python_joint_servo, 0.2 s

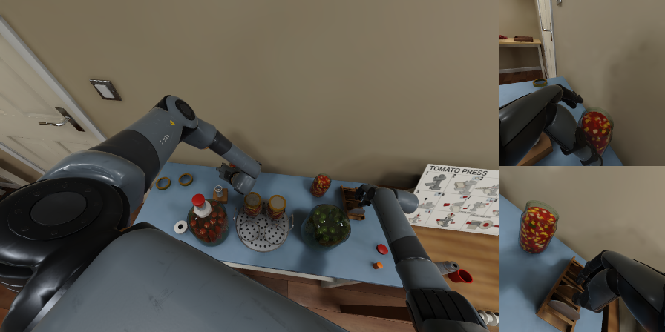R joints 28 21 -22 53 35 -41 -8, 658 -269 87, -4 -2 -100, 96 29 -4, 15, tips 17 31 124, 25 62 124, 6 62 125, -13 40 67. L joints 70 39 -120 77 -142 71 21, 552 320 120, 65 8 -76, 13 -99 0, 96, tips 17 12 122, 29 -104 124, 6 -105 124, -13 -40 66. Torso joints 847. Base. Head 25 53. Camera 118 32 833, 55 25 -80, 42 -91 0
right.servo_j([0.492, 0.366, -0.383, 0.930, 0.618, -0.710, -0.143])
right.gripper.move(0.015)
right.move_thumb(0.017, 0.031, 0.124)
right.move_index(0.025, 0.062, 0.124)
right.move_middle(0.006, 0.062, 0.125)
right.move_ring(-0.013, 0.040, 0.067)
left.servo_j([1.219, 0.688, -2.093, 1.344, -2.485, 1.244, 0.360])
left.gripper.move(0.096)
left.move_thumb(0.017, 0.012, 0.122)
left.move_index(0.029, -0.104, 0.124)
left.move_middle(0.006, -0.105, 0.124)
left.move_ring(-0.013, -0.040, 0.066)
torso.move(0.847)
base.move(0.000, 0.000, 0.000)
head.move(0.435, 0.926)

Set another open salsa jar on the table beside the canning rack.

right.servo_j([0.507, 0.352, -0.390, 0.874, 0.633, -0.673, -0.166])
right.move_index(0.025, 0.063, 0.124)
right.move_ring(-0.013, 0.040, 0.066)
left.servo_j([1.171, 0.637, -2.078, 1.222, -2.487, 1.195, 0.327])
left.move_thumb(0.017, 0.012, 0.123)
left.move_index(0.028, -0.105, 0.124)
left.move_middle(0.006, -0.106, 0.124)
